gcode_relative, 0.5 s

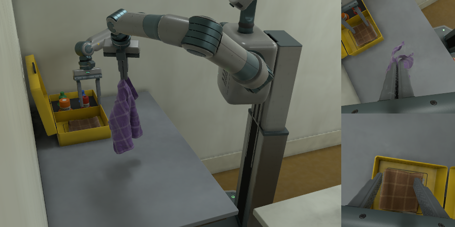R 729 -134 178, -6 29 -96, 97 26 2, 72. L 567 137 440, -4 -38 -93, -99 12 0, 3. Base. Camera 572 1495 1045, -12 -86 -49, -99 12 4

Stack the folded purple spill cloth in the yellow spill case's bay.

T1 G91 G1 X-38.0 Y23.0 Z33.2 A17.7 B4.2 C0.0 S57.8
T2 G91 G1 X0.2 Y-0.3 Z-0.1 A0.0 B0.0 C0.0 S3.2
